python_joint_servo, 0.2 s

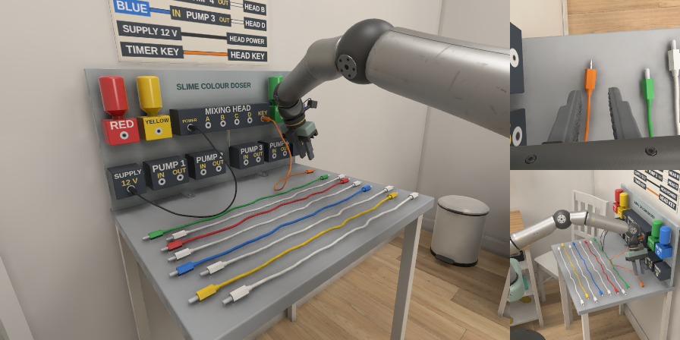R joints 1 64 -32 48 4 65 73, 727 -253 72, 0 -42 -91, -100 -2 0, 26. Torso joints 432. Camera 127 422 287, 76 -58 -28, -61 -79 -4
arm.servo_j([0.017, 1.117, -0.552, 0.834, 0.075, 1.135, 1.271])
arm.gripper.move(0.026)
torso.move(0.432)

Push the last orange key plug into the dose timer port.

arm.servo_j([0.028, 1.157, -0.550, 0.792, 0.084, 1.140, 1.300])
